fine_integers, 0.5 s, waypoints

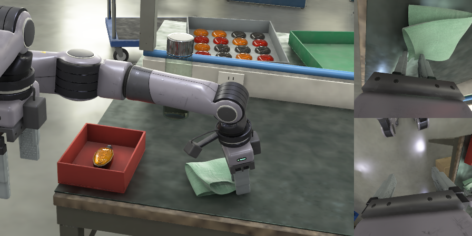R 339 37 978, 0 0 -100, 0 100 0, 94. L 654 401 779, 17 24 -95, -34 92 17, 30. Camera 668 -635 1441, -13 88 -45, 98 18 6
33883,3716,97788,-4,31410,10,9400,65427,40149,77899,-4801,28730,3149,2983

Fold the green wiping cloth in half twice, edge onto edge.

33889,3721,97786,-8,31411,12,9400,65287,40152,78144,-5175,28387,4815,3003
